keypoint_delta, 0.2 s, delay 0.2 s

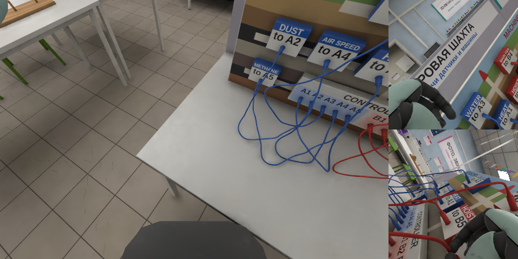R 641 293 177, -19 81 56, -66 -53 54, 0, tips 14 32 91, 16 45 92, 5 37 54. L 235 -18 243, 30 95 10, -80 31 -52, 6, tips 15 -25 90, 15 -53 92, 6 -36 62. Base. Head 0 46. Camera 503, 0 85 52, 100 0 0

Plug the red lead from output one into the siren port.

R499499498505505496494496505t501493499i499508499m500499507 L499500499497501498504498503t501500500i500500500m500500500 E500500
